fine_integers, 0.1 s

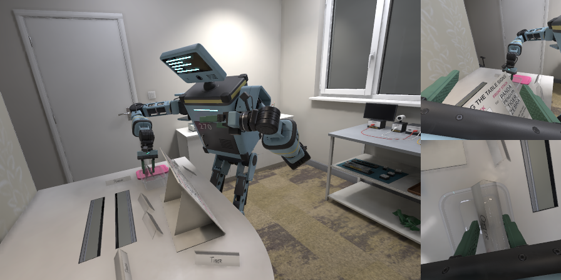R 427 -244 93, 23 16 -96, 88 -47 13, 42. L 459 276 422, 13 -99 -7, -92 -9 -39, 110. Base. Camera 1046 737 580, -74 -60 -29, -61 79 -8
42736,-24378,9273,-26401,-16160,-4386,4200,45908,27575,42221,11515,-15127,15391,11000,0,0,0

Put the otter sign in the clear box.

42050,-26124,6875,-26256,-16019,-4226,4013,45887,27483,42271,11515,-15134,15391,11000,8,10,-1
